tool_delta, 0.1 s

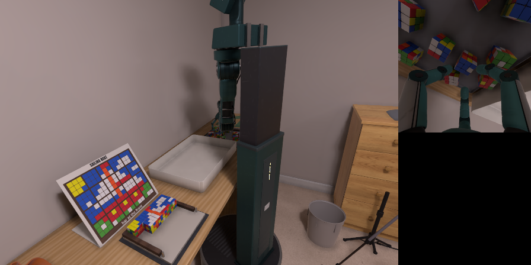R 116 582 1471, -23 97 11, -40 0 -92, 55, tips 0 -36 152, 31 18 152, -31 18 152. Base. Camera 1443, -3 38 93, 100 7 0

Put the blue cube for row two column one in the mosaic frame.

R503501513500500500499i500500500m500500500 B500500500
